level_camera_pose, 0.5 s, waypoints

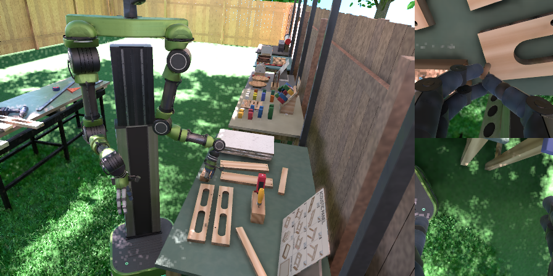R -322 878 993, 19 94 -29, 1 -29 -96, 126, tips 0 -75 146, 12 74 147, -12 74 147. L 66 1001 1411, -4 97 26, -48 20 -85, 0, tips 0 7 144, 12 -9 147, -12 -2 144. Base. Camera 1867, 3 46 89, 100 -6 0
R419719498519594471501471404126t500500500i500500500m500500500 L516750603496597526452520415000t500500500i500500500m500500500 B500500500

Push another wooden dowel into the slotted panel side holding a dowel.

R419720498 L520755581501597526449523417000t500493496i500511496m500504498
